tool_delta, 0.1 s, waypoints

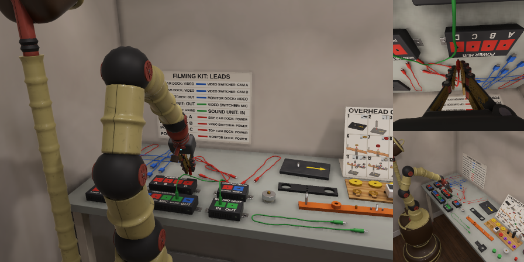R -50 582 1230, 14 86 49, -96 -1 28, 11. Base. Camera 1489, -1 33 94, 100 4 0

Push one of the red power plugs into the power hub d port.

R510499487500500500491 B500501500
